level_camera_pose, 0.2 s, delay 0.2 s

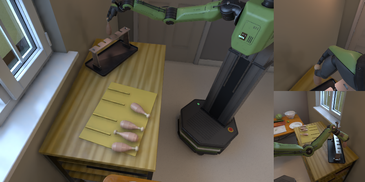R -185 649 1212, -55 83 -6, -20 -6 98, 8, tips 16 30 124, 18 62 126, 7 45 63, -10 43 56. Base. Camera 913, 1 76 65, 100 -1 0
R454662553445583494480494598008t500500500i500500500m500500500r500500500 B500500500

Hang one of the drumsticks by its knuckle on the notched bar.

R462679561447585504501496600000t502521493i501479492r500500501
